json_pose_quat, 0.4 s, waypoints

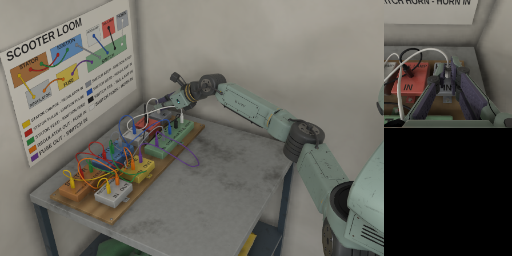R 1033 -277 70, 82 15 -55, 19 -98 0, 9. Base. Camera 67 708 892, 53 -64 -56, -77 -64 -1
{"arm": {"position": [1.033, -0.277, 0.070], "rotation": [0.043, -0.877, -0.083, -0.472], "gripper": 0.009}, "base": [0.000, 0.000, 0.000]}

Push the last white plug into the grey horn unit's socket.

{"arm": {"position": [1.034, -0.278, 0.070], "rotation": [0.042, -0.883, -0.084, -0.461], "gripper": 0.024}}
